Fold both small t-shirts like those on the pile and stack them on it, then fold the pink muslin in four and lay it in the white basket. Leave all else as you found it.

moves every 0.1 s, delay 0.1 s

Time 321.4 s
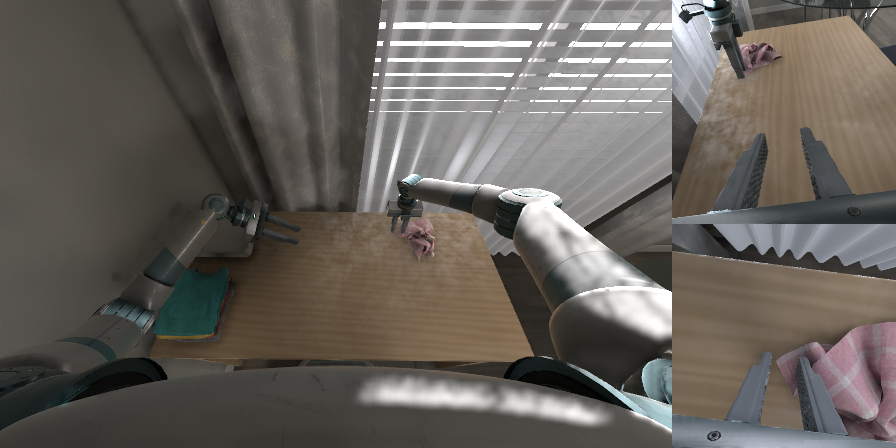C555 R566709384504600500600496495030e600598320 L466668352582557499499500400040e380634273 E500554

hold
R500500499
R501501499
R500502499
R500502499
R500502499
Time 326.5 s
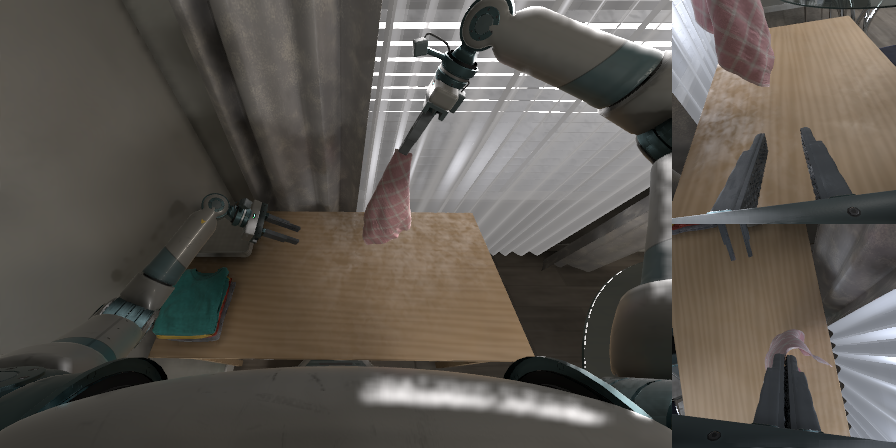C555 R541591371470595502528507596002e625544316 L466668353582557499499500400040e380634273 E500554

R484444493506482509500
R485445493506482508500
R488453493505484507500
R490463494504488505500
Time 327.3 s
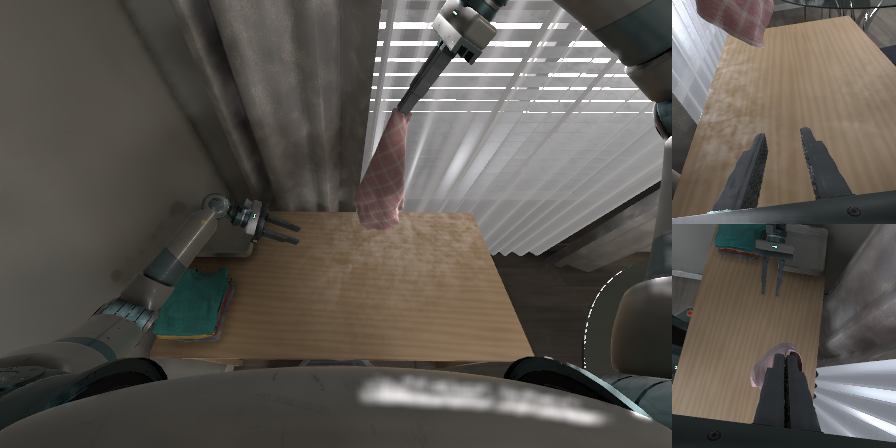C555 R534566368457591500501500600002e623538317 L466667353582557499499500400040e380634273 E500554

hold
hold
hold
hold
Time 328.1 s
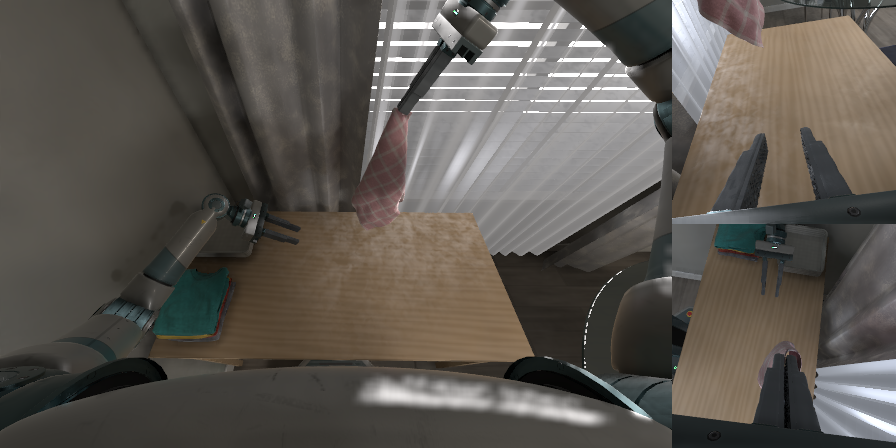C555 R534566368457590500501500600002e623538317 L466667353582557499499500400040e380634273 E500554

hold
hold
hold
hold
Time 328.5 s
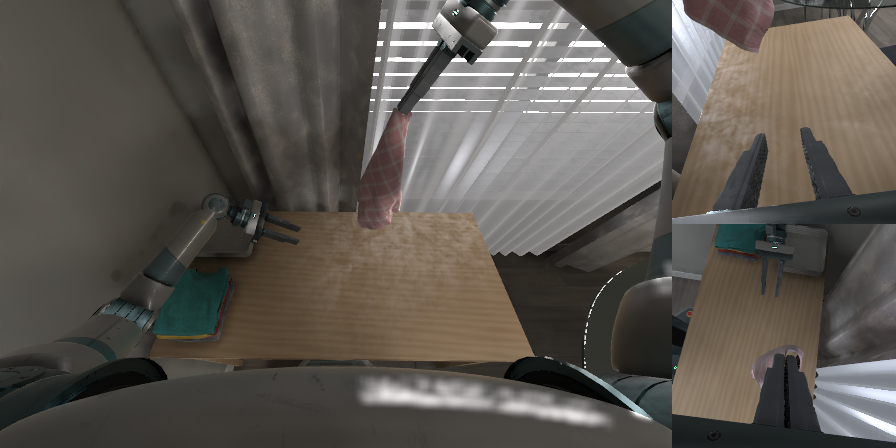C555 R534566368457590500501500600002e623538317 L466667353582557499499500400040e380634273 E500554

hold
hold
hold
hold
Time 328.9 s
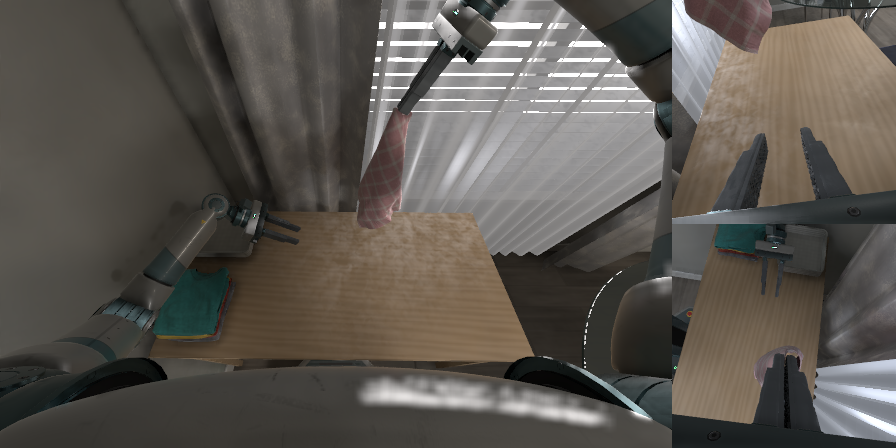C555 R534566368457590500501500600002e623538317 L466667353582557499499500400040e380634273 E500554

hold
hold
hold
hold
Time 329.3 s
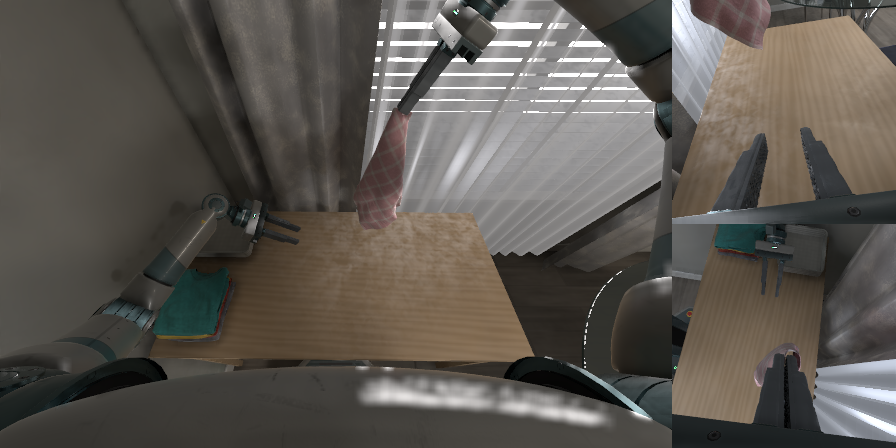C555 R534566368457590500501500600002e623538317 L466667353582557499499500400040e380634273 E500554

hold
hold
hold
hold
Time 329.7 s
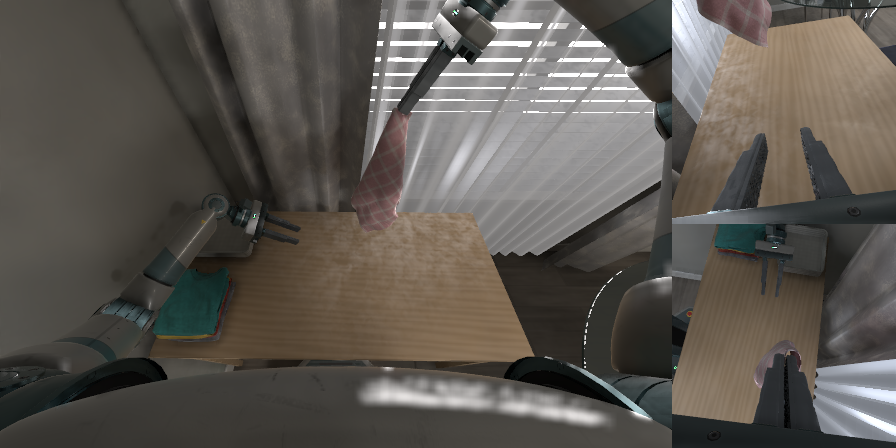C555 R534566368457590500501500600002e623538317 L466667353582557499499500400040e380634273 E500554

hold
hold
hold
hold
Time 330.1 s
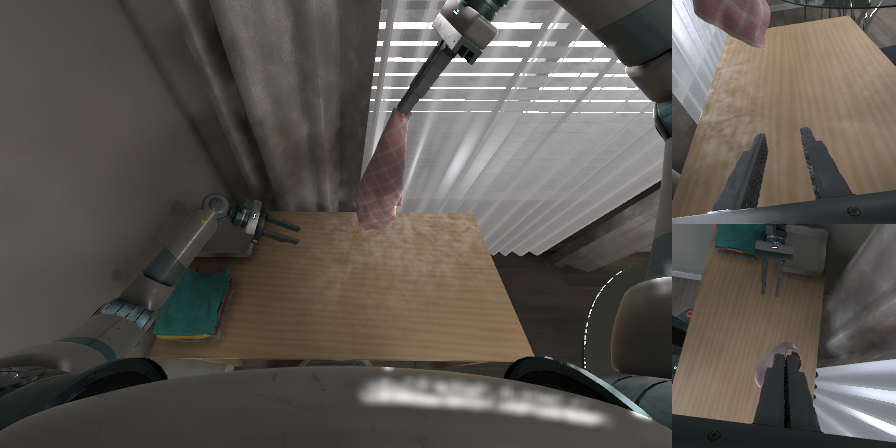C555 R534566368457590500501500600002e623538317 L466667353582557499499500400040e380634273 E500554

hold
hold
hold
hold
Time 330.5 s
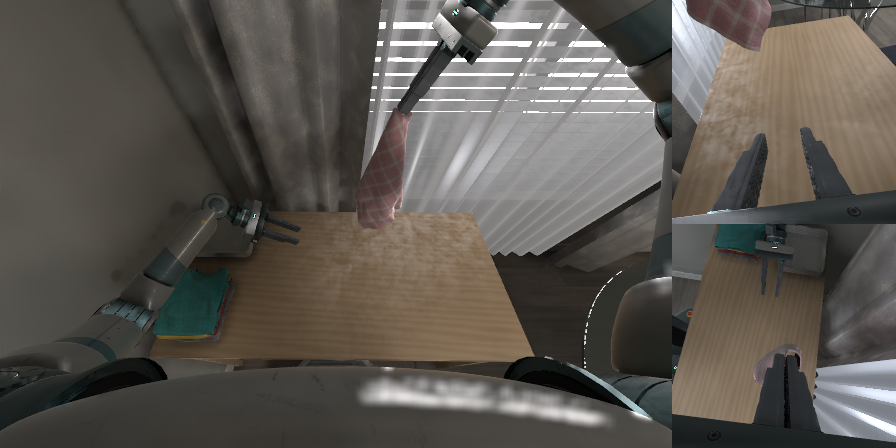C555 R534566368457590500501500600002e623538317 L466667353582557499499500400040e380634273 E500554

hold
hold
hold
R500500497501497500500
R499500495503493499500 L501498499500501500500
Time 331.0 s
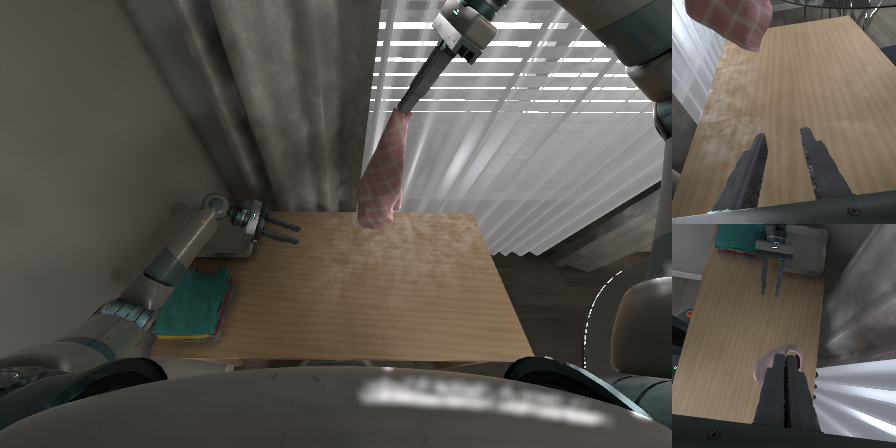C555 R534566368457590500501500600002e623538317 L466667353582557499499500400040e380634273 E500554

R498501493505488499500e499500501 L501497500500502499500
R497502492507485498500 L502496500500503498500
R497502491507483498500 L502496500500503498500
R497502491508482498500 L502496500500503498500
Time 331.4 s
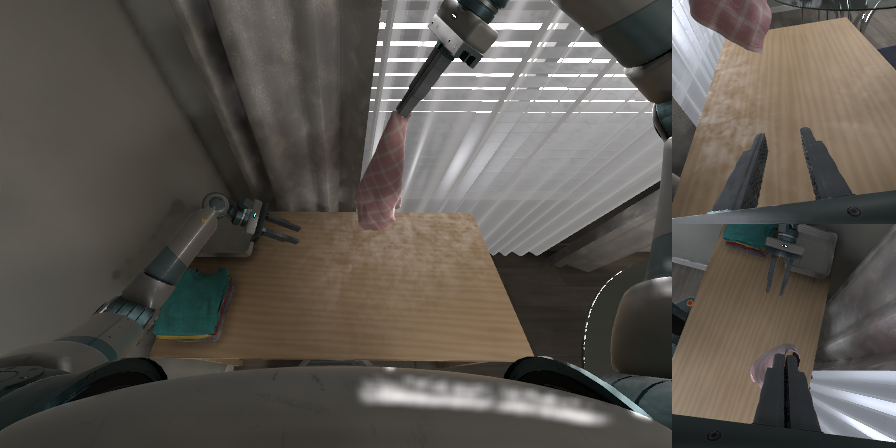C555 R534567367459591500489495599002e623538317 L466667353583556498497500400040e381634274 E500554

R497502490508482498500 L502495500499503498500
R497502490508482499500 L502495499499503498500
R497502490507482499500 L501495500500503499500
R498502491507482498500 L501496500500503499500
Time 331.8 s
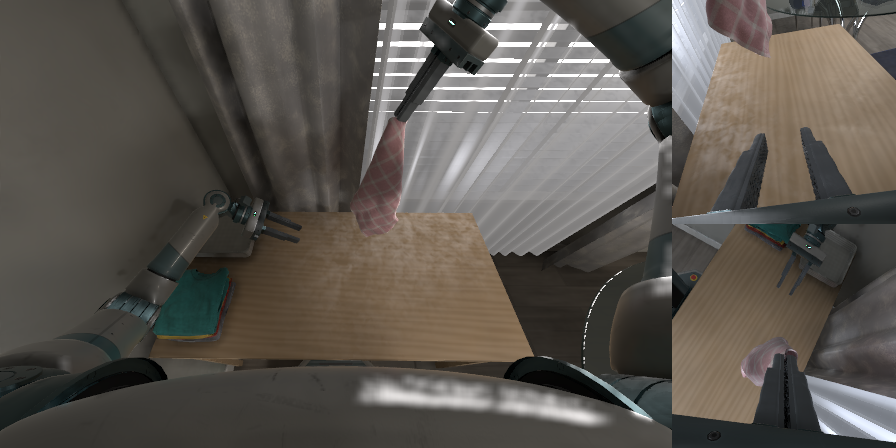C555 R532568363461592500465485593002e622539318 L467666353584554494493499400040e382634277 E500554

R497502491508482498500 L502495500500503498500
R497502491508482498500 L502496499499503498500
R497502490508482498500 L502496500500503498500
R498502490507482498500e499502501 L502496500500503499500
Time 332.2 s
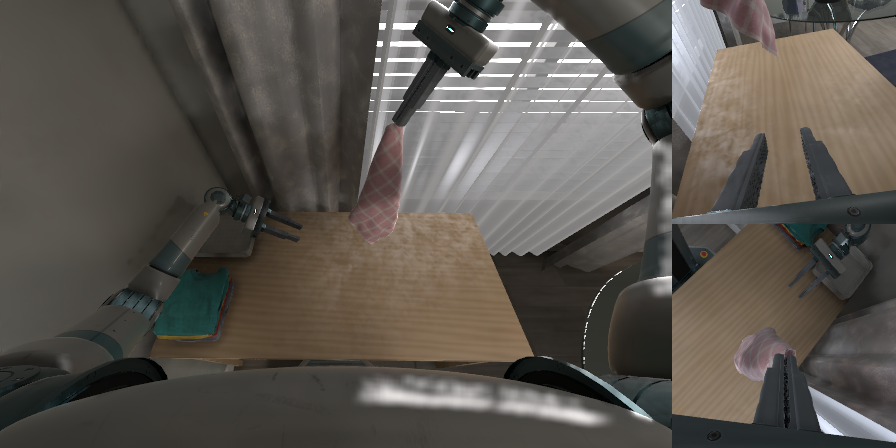C555 R531569361463593500448479583002e622540318 L467665353585553491490499401040e383633279 E500554

R498502491507481498500e499501501 L502495500500503498500
R497502491507481499500 L502495500499503498500
R497502491507481499500 L501495500499503498500
R497502490506482498500 L501496500500503499500
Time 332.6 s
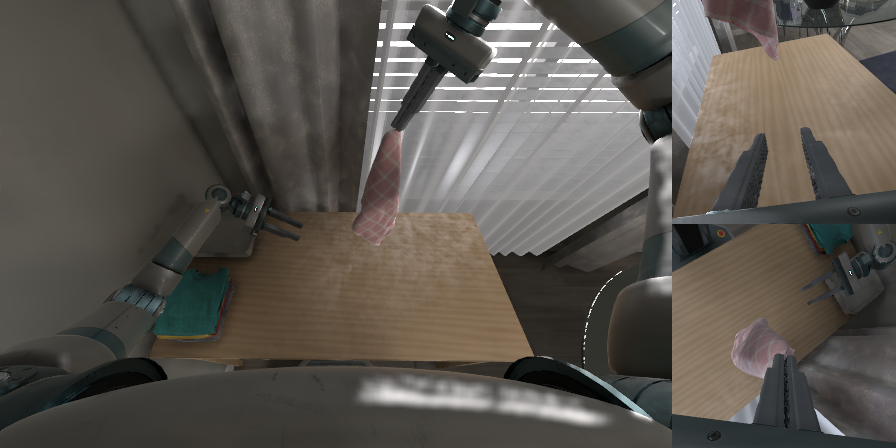C555 R531570358465594500430474567002e622540318 L468663354585551488486499401040e384633281 E500554

R497502490506482498500 L501496499500503499500
R497502490506481498500 L502495500500503498500
R497502491507481498500 L502495500
R498502491507481498500 L502495500500503498500
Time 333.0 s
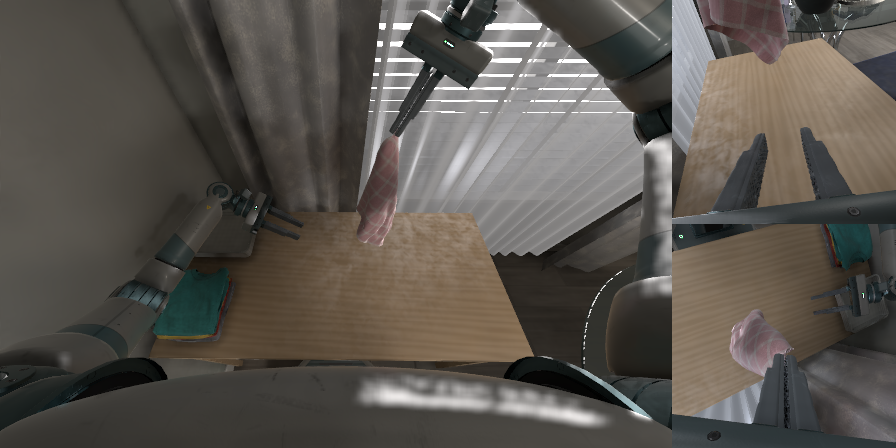C555 R529572355467594500417471548002e621542319 L469662354586549484483499402040e385632283 E500554

R497502490507482499500 L501496499500503498500
R497502490506482499500 L501496500500503498500
R497502490506481498500 L502495500499503498500
R497502491506481498500e496501503 L502495500499503499500
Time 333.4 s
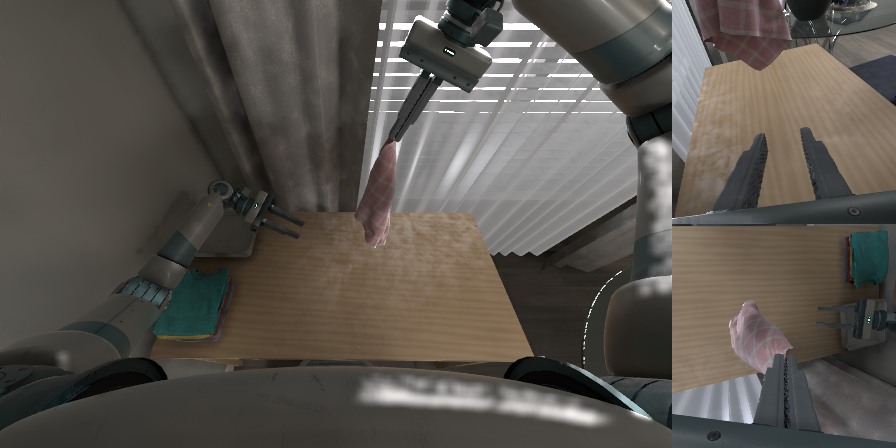C555 R528573353469595500408470525002e620543320 L469661354586547481479499402040e386632285 E500554

R497502491506481498500e497499502 L502496500500503499500
R498502491505481498500e498502502 L501496500500503498500
R498502490505481498500 L502495499500503498500
R498502490505481499500 L501495499500503498500
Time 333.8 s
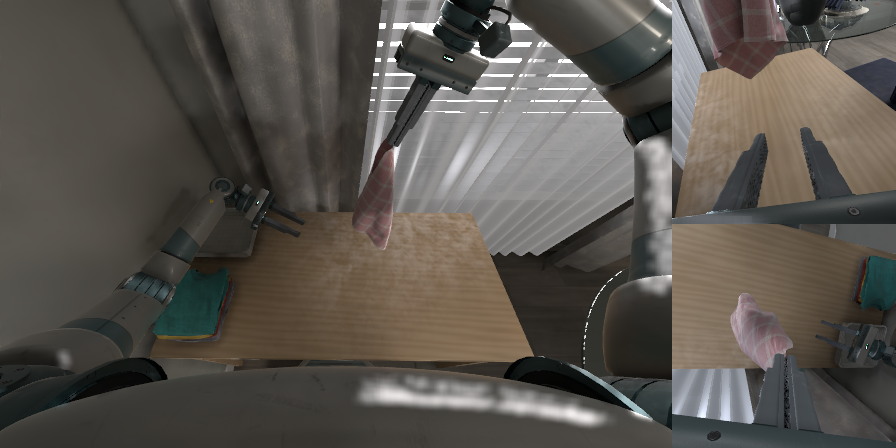C555 R527574350471596500404471501002e619543320 L470660355586545478476499403040e388631287 E500554

R497502491505481499500 L502495500500503499500
R497502491505481499500 L501496500500503498500
R497502491505481498500 L502496500499503498500
R497502490506481498500 L501496499499503498500
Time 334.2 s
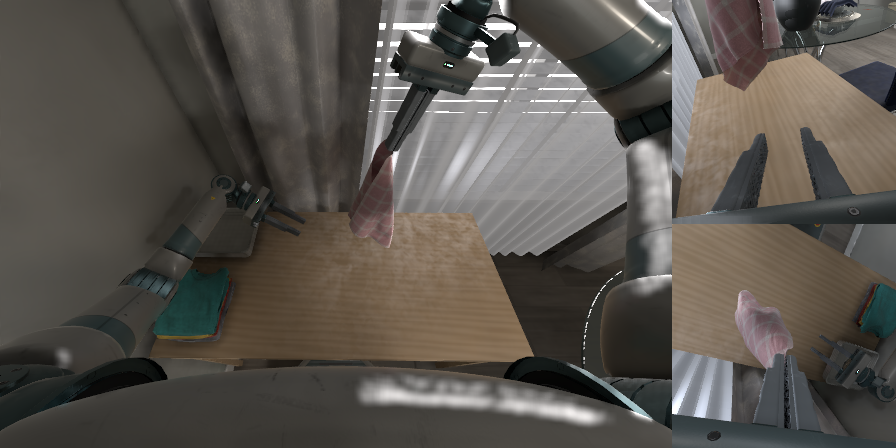C555 R526575347473596499406473478002e618544322 L470658355586543474472499404040e389630290 E500554

R497502490506481498500 L502495500500503499500
R497502490505481498500 L502495500500503499500
R497502490505481498500 L502495500500503498500
R498502491505481498500 L501496499500503498500
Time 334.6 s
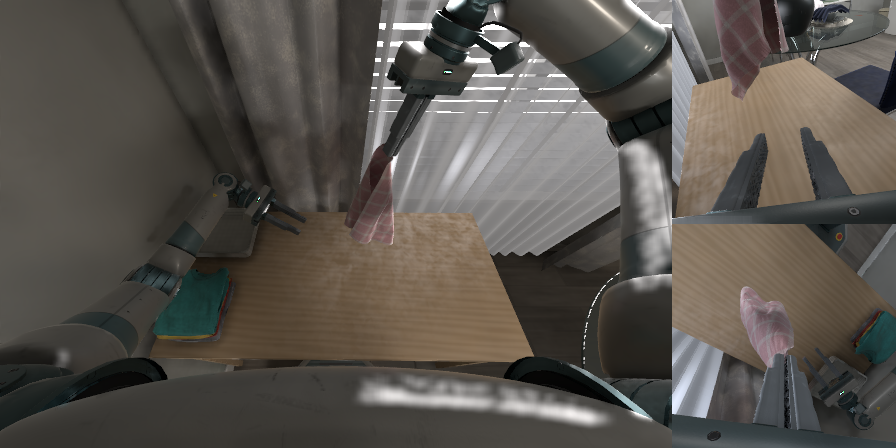C555 R525576344475597500414478455002e616545323 L471657355586541471469499405040e391630292 E500554

R498502491505481499500e496500502 L501496499500503498500
R498502491504481499500 L501495499499503499500
R497502490504481498500 L502495500499503498500
R497502490504481498500 L502495500
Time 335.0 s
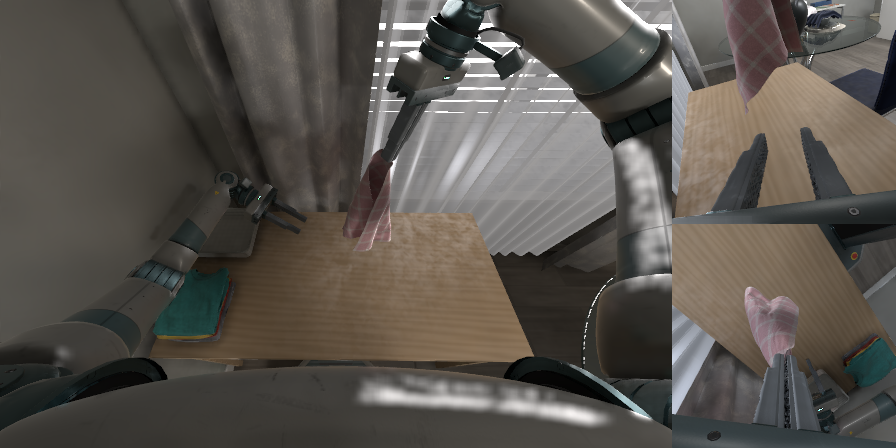C555 R524577341477597500428483433002e615546324 L471656355586539467465499406040e393629295 E500554

R497503490504481498500 L502496500500503498500
R497503491504481499500 L501495500500503498504
R497502491504481499500 L501495500500503498500
R498502491504481498500 L501495500500503499500
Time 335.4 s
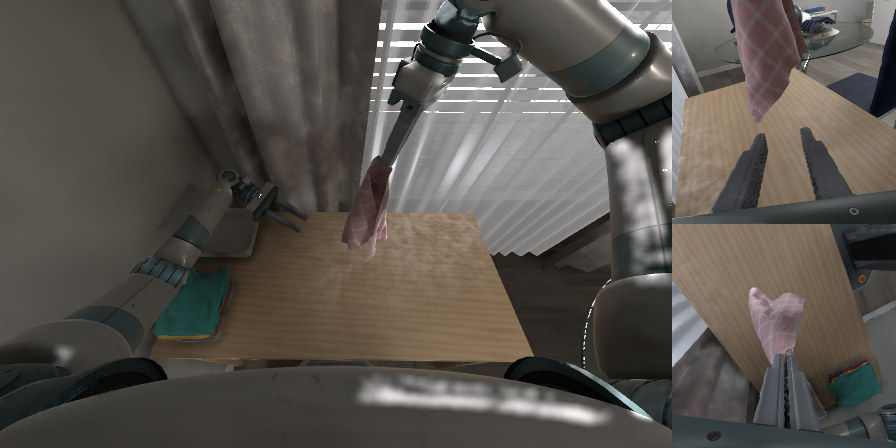C555 R523578339480598500443488419002e613546325 L472655356586537464462499408042e394628296 E500554

R498502490504480498500 L502495499500503499500
R497502490504481498500 L502496500500503499500
R497501492503484499500 L501497499500502498500
R498501494502488499500 L501497499500502499500
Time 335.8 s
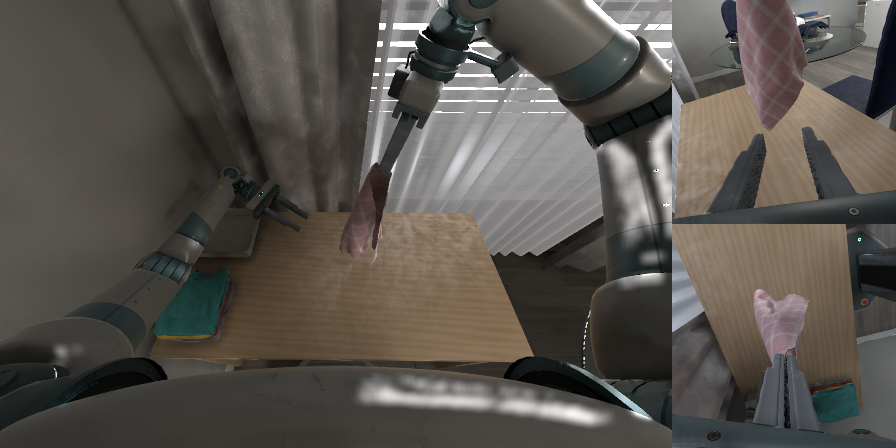C555 R523579336482598500463493407002e611548326 L472654356585536461459500409044e396627299 E500554

R499500496501493499500
hold
hold
hold
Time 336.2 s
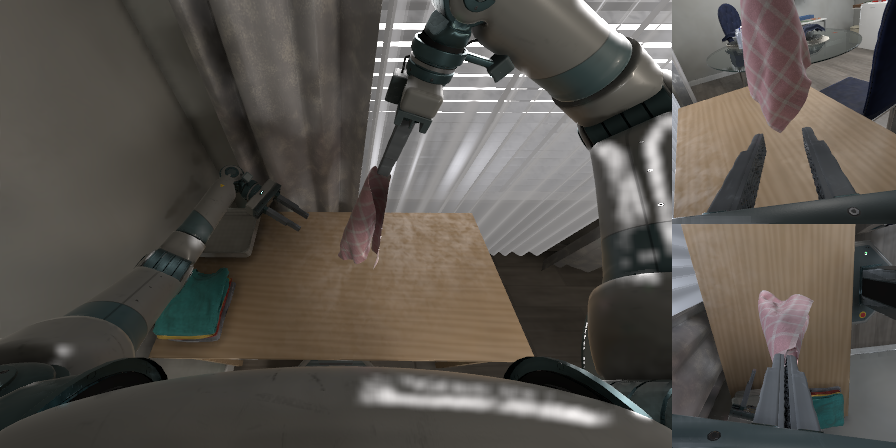C555 R522579334483599500473495404002e610548327 L472653356585535460457500410044e396627300 E500554

hold
hold
hold
hold
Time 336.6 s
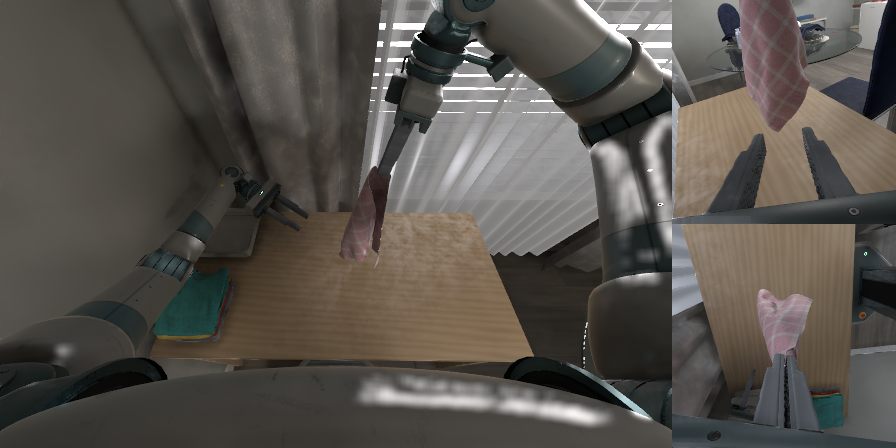C555 R522579334483599500473495404002e610548327 L472653356585535460457500410044e396627300 E500554

hold
R501499498501499500500
hold
hold
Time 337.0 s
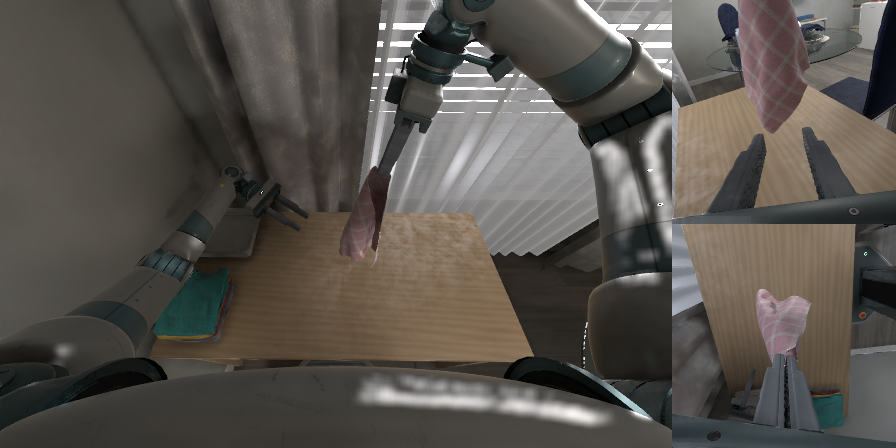C555 R522579334483599500473495404002e610548327 L472653356585535460457500410044e396627300 E500554

R500499499
hold
hold
hold
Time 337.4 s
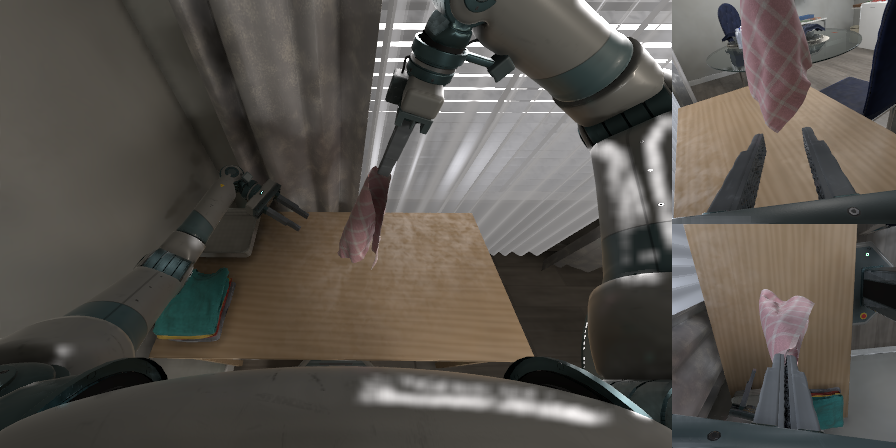C555 R522579334483599500474496404002e610548327 L472653356585535460457500410044e396627300 E500554

hold
hold
hold
hold
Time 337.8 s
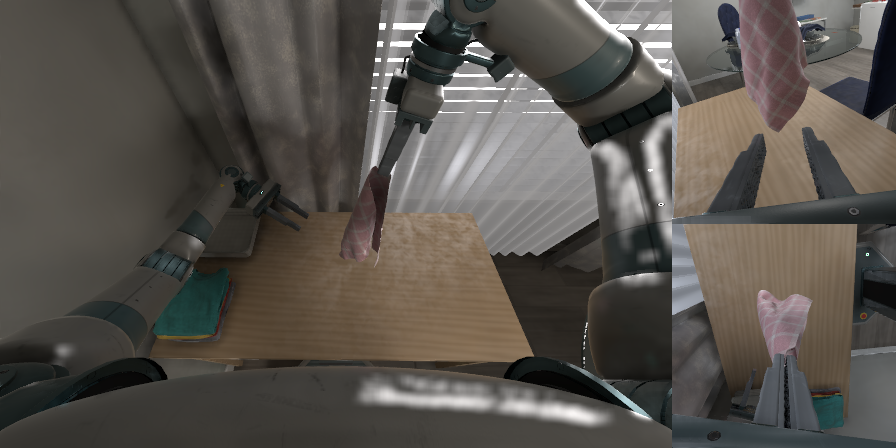C555 R522579335483599500474496404002e610548327 L472653356585535460457500410044e396627300 E500554

hold
hold
hold
hold
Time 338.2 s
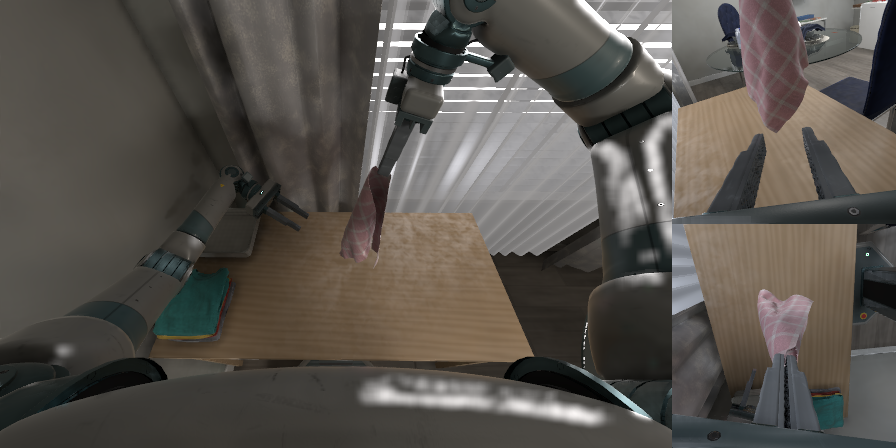C555 R522579334483599500474496404002e610548327 L472653356585535460457500410044e396627300 E500554

hold
hold
hold
hold
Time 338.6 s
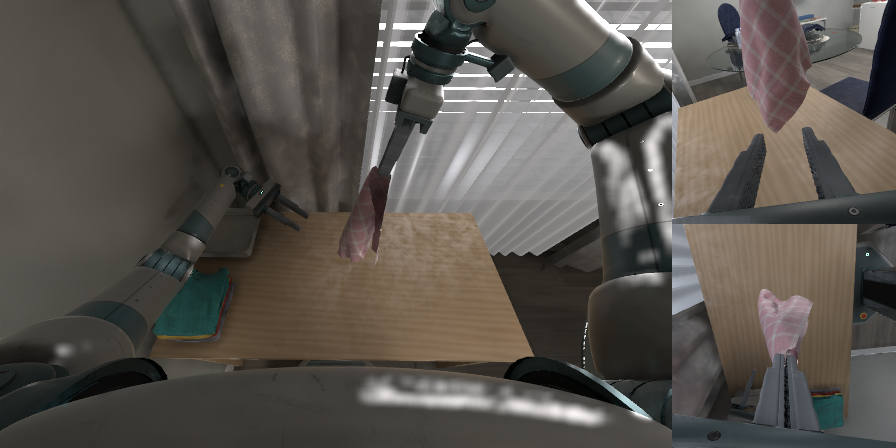C555 R522579334483599500474496404002e610548327 L472653356585535460457500410044e396627300 E500554

hold
hold
hold
hold
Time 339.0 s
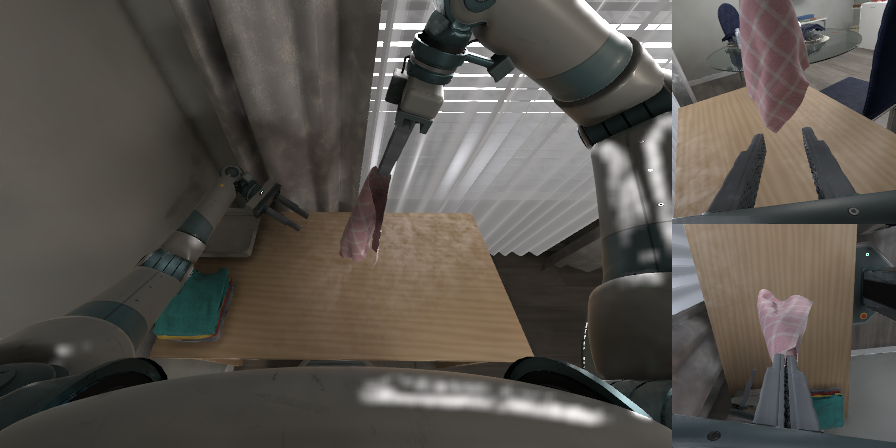C555 R522579334483599500474496404002e610548327 L472653356585535460457500410044e396627300 E500554

hold
hold
hold
R500499499500502500500 L501498498500499499500
R500499500500505500500 L501498496
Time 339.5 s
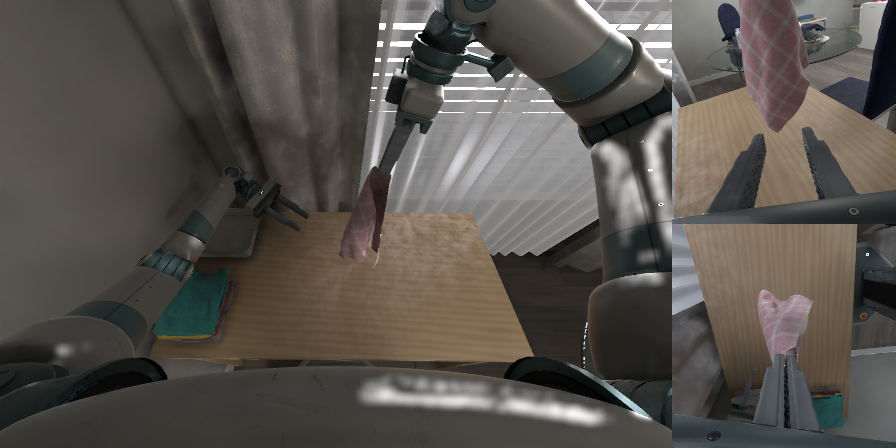C555 R522579334483599500474496404002e610548327 L472653356585535460457500410044e396627300 E500554

R501499501500508500500 L502498494500497499500
R501499502500510500500 L502497493500496499500
R501499503500511501500 L503497492499495499500
R500499503500511501500 L503496492500495499500
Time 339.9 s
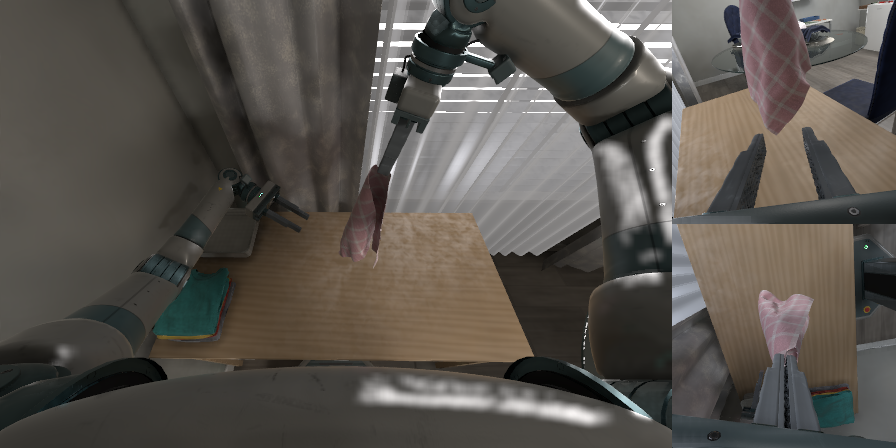C555 R522579335483599502465496407002e610547326 L473653354587534463460500408044e395628297 E500554

R500499503500511500500 L502497492500495499500
R500499503500511500500 L502497492500495499500
R500499503500512500500 L503497492499495499500
R501499503500512500500 L503497492500496499500
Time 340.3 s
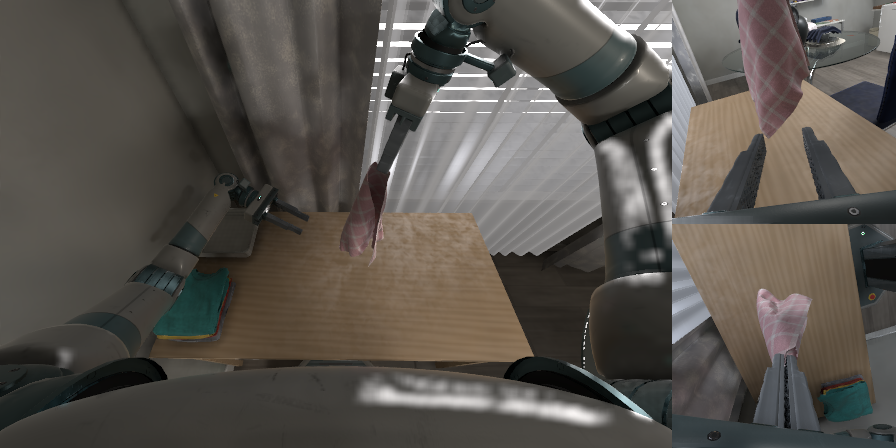C555 R522579337483598504452495412002e611547326 L474652352589533468466500406044e392631292 E500554

R501499503500512500500e502494498 L503497492500496499500e499509487
R501499503501512500500e503488497 L503497492500495499500
R501499503501512500500e506483495 L503497492500495499500
R501499503500511500500 L502497492500495499500
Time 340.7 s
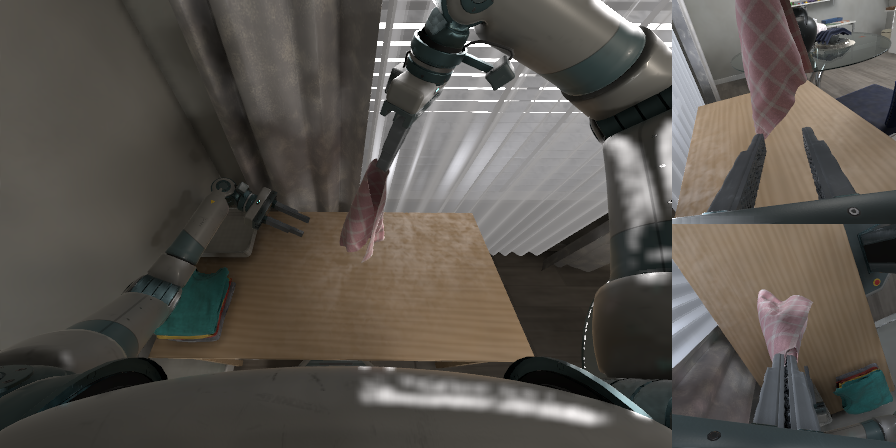C555 R522579339484598507438496421002e612542325 L475651350591532474472500404044e390634285 E500554

R501499503500511500500 L502497491500495499500
R501499503500512500500 L503497492499495499500
R501499503500512500500 L503497492499496499500
R500499503500512500500 L503497492500496498500
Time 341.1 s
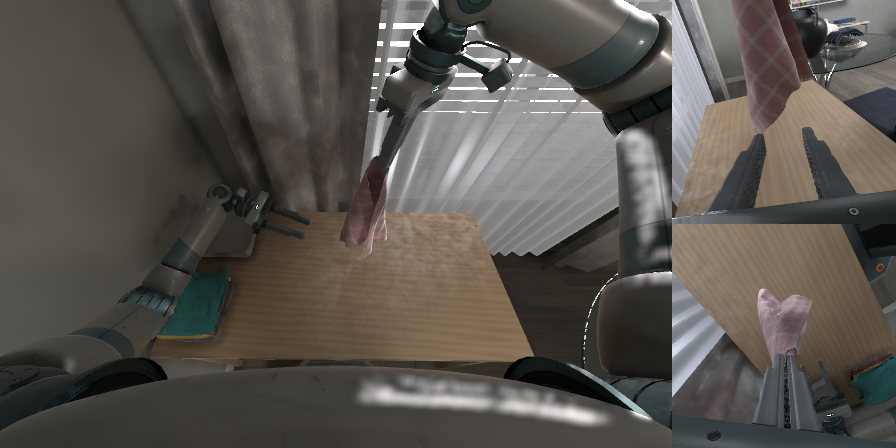C555 R523579340485599509428495431002e612540325 L476650347593531479478500402044e388636280 E500554

R500499503500511500500 L503497492500495498500
R500499503501511500500 L503497492500495499500
R501499503501512500500e501494499 L502497492500495499500
R501499503500512500500 L502497492500495499500
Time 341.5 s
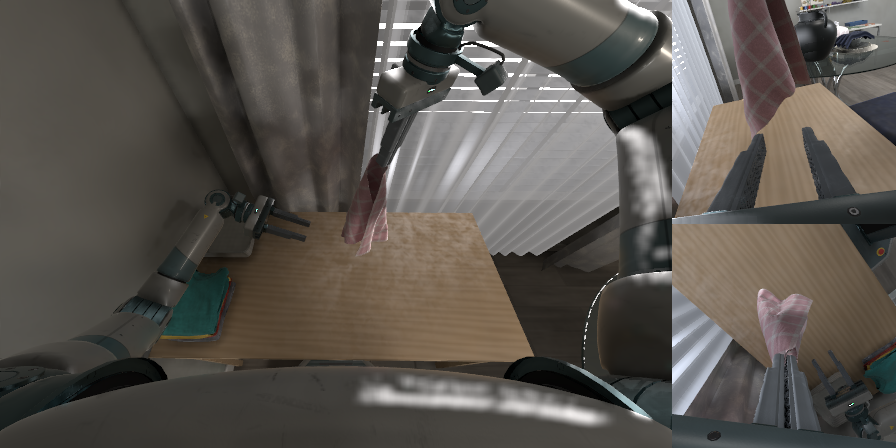C555 R523579342486598511420495440002e612539325 L476649345594529484483500401044e387638276 E500554

R501499503500512500500 L502497492500495499500
R501499503500511500500 L503497492500495499500
R501499503500512500500 L503497493500495499500
R501499504500512500500 L503497492500496499500
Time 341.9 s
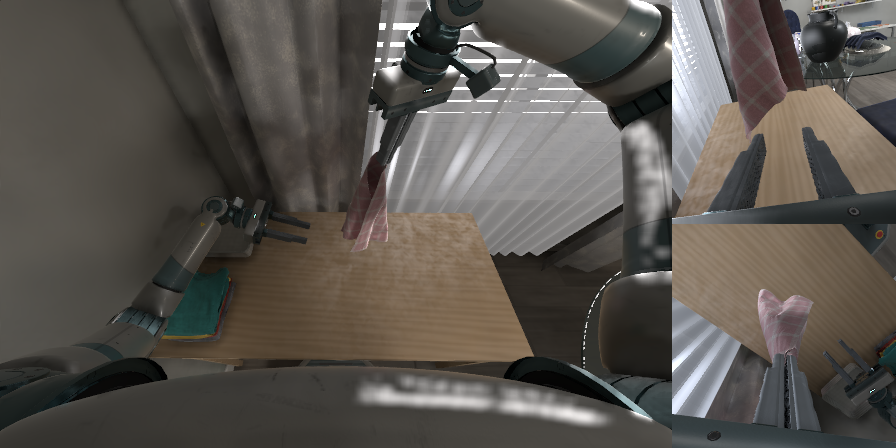C555 R523579344488599512412495453002e611537325 L477649342595528490490500401044e385640269 E500554

R501499504500512500500 L502497492500496499500
R501499503500511500500 L502497492500495499500
R501499503501511500500 L502497492500495499500
R501499503501512500500 L503497492499495499500
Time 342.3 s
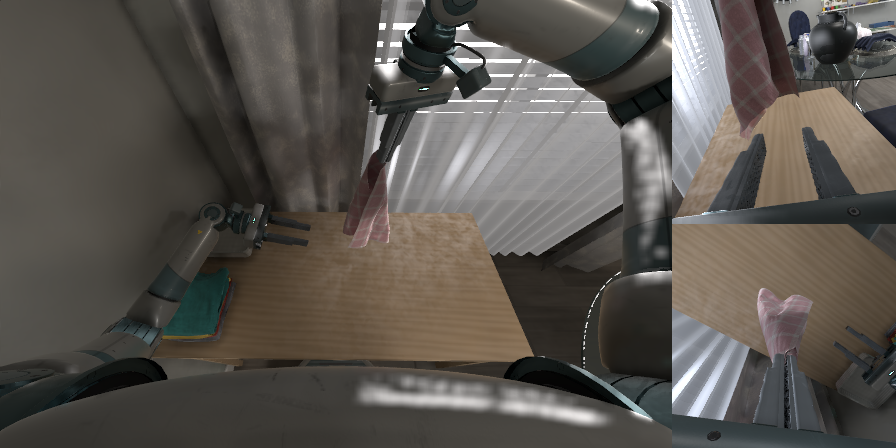C555 R523579345490599514407495465002e611537325 L478648340596527495495500400044e385641265 E500554

R501499503500512500500 L503497492500495499500
R501499503500512500500 L502497492500495499500
R500499502500510500500 L502497493500496499500
R500499501500507500500
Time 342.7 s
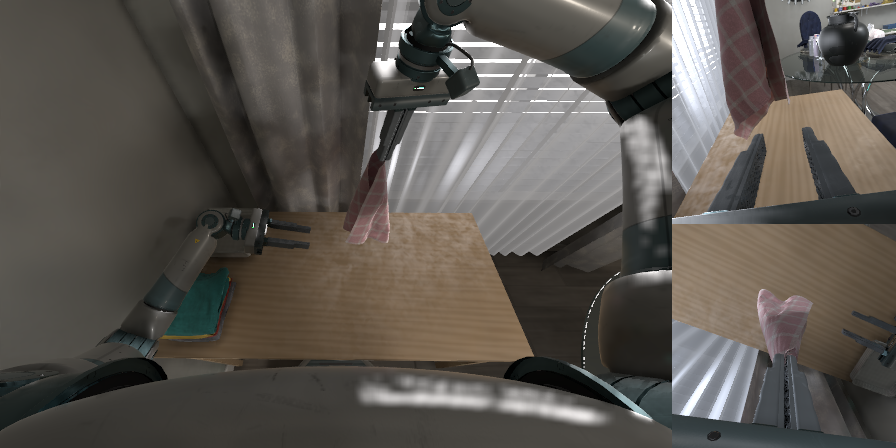C555 R523579347492599515402495479002e610536326 L478648338596526501501500400044e384642259 E500554

R500500500500504500500 L501499497500499499500
R501500500
L501499498
hold
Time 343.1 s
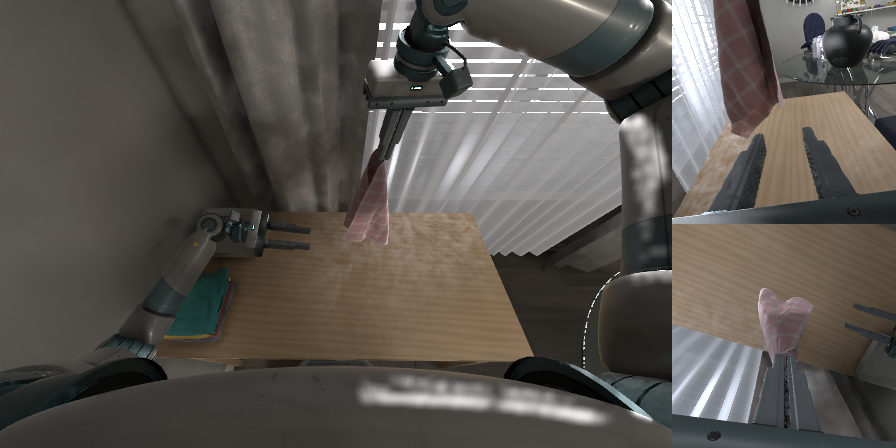C555 R523579347493599515402495483002e609535326 L479647337597525502502500400044e383642257 E500554

hold
hold
hold
hold
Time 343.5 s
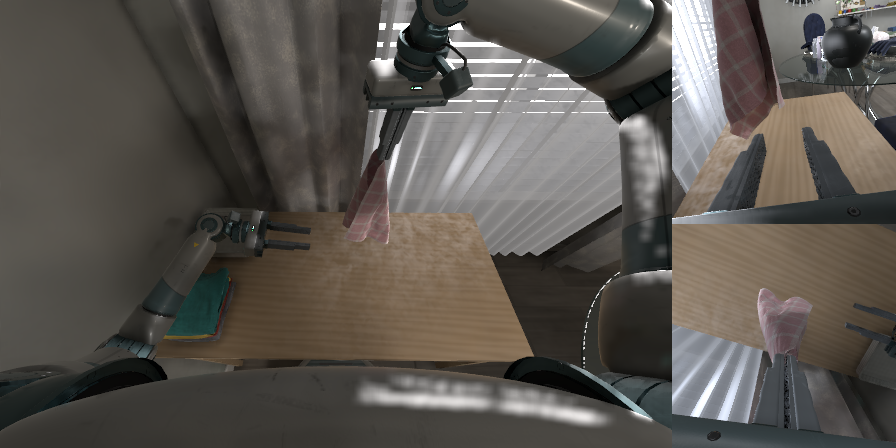C555 R523579347493599515402495483002e609535326 L479647337597525502502500400044e383642257 E500554

hold
hold
hold
hold
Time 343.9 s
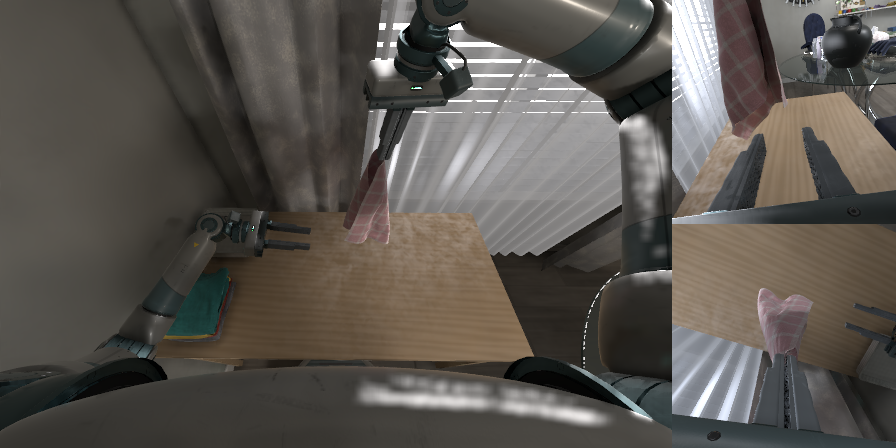C555 R523579347493599515402495483002e609535326 L479647337597525502502500400044e383642257 E500554

hold
hold
hold
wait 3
L505498499
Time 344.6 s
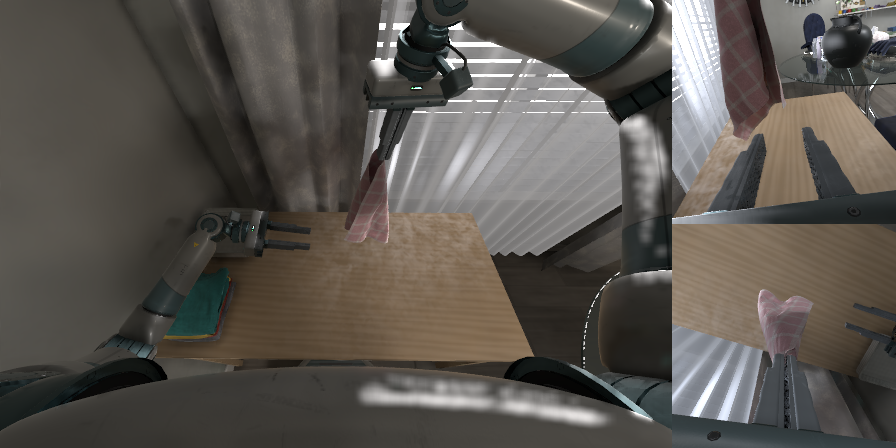C555 R523579347493599515402495483002e609535326 L479647337597525502502500400044e383642257 E500554

L511496500500501500495
L520494501500503500500
L527493502500504500493
L531493502500505500500
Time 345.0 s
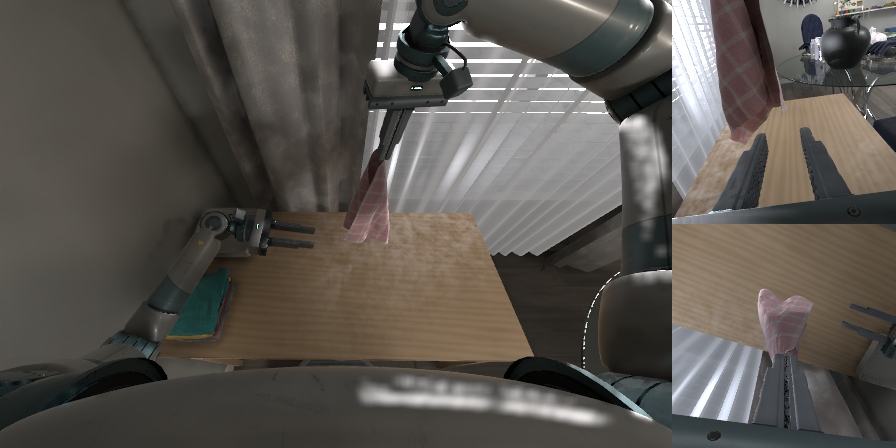C555 R523579347493599515402495483002e609535326 L484646338597525499500500400036e386643261 E500554

L532494501500506500496
L531494500500506499500
L531496499500506499500
L531498498
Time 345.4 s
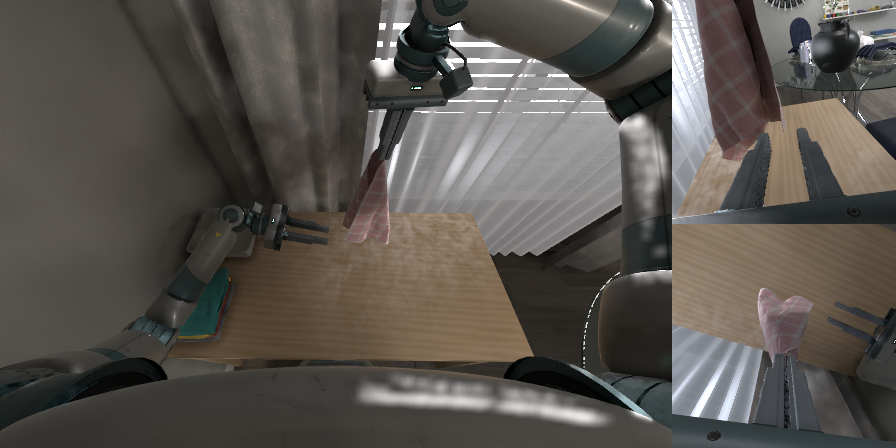C555 R523579347493599515402495483002e609535326 L494644338597525493493499400032e391644266 E500554

L532500498
L532504497
L530506497501500500496e523508504
L525507496
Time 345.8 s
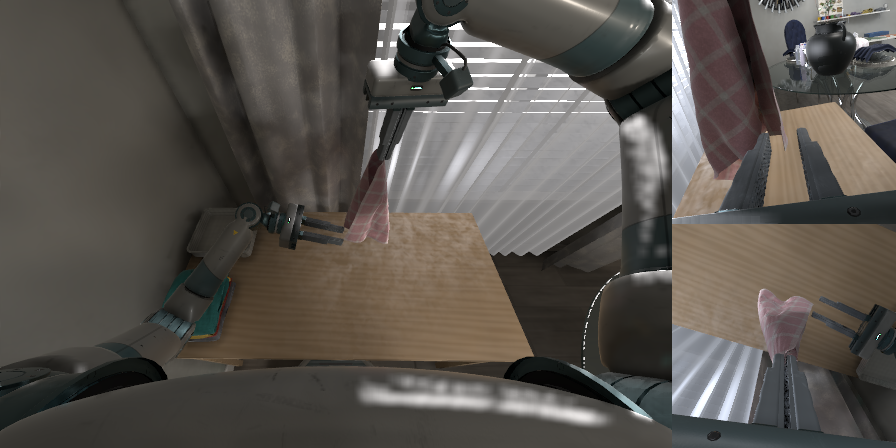C555 R523579347493599515402495483002e609535326 L505645338597524491491500400032e398645271 E500554

L518506496
L510504497
L504502498
hold
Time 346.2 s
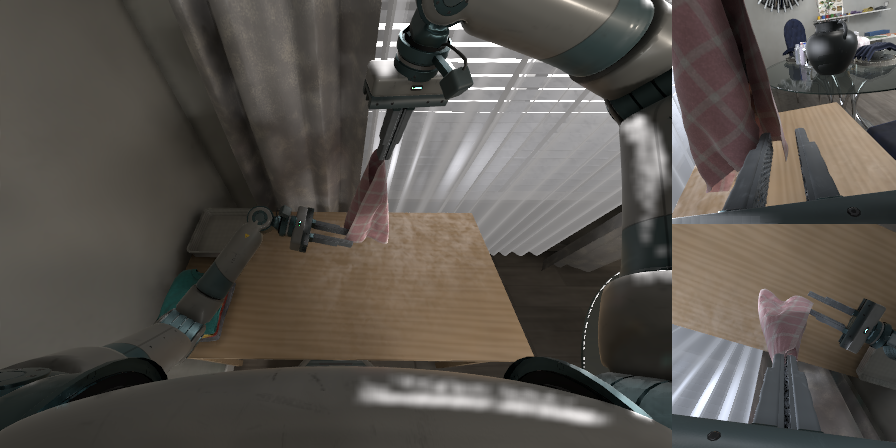C555 R523579347493599515402495483002e609535326 L511647337597524491491500400028e403648271 E500554

L500499499500500500472
hold
hold
hold
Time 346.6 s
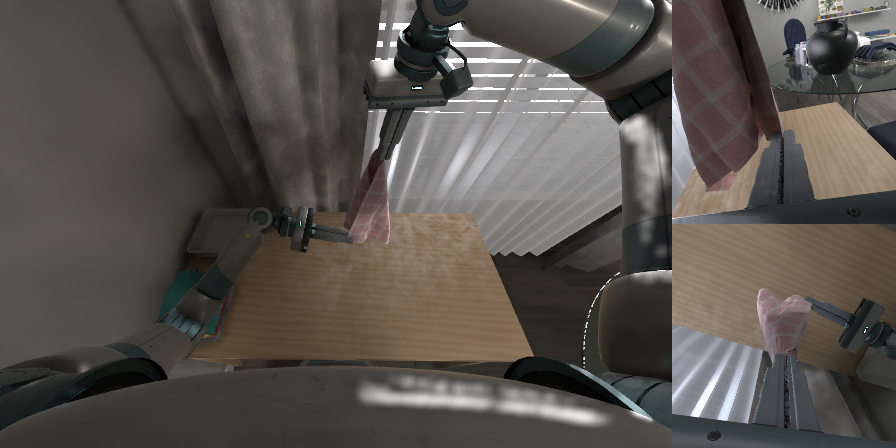C555 R523579347493599515402495483002e609535326 L511647337597524491491500400002e404648271 E500554

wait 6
L499499499
hold
hold
hold
R501500499500503501500 L496499500500500502500
R503501500500506503500 L492499501500499504500
R506503501500510505500 L486498503500499507500
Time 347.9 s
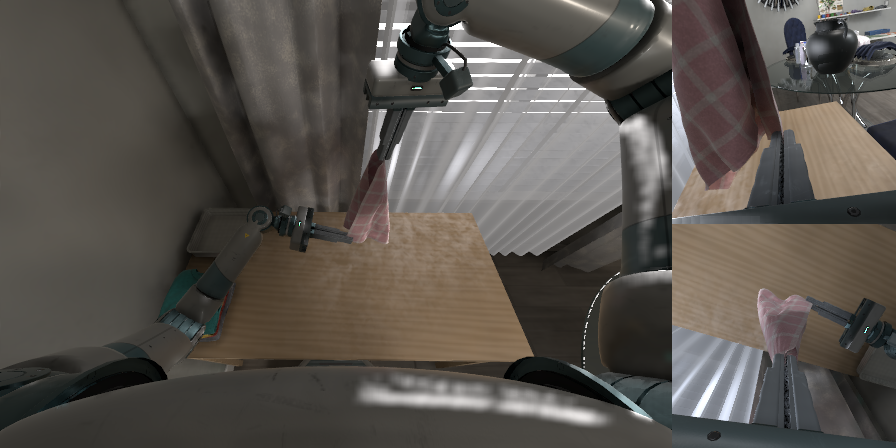C555 R524580347492598516401494486002e610536325 L510647337596526491491500400002e403647271 E500554

R508504502500513507500 L482497504501499510500
R509505503500515508500 L480496505501500511500
R509506504500515508500 L479495505501500512500
R508507504499515508500 L480495505501500511500
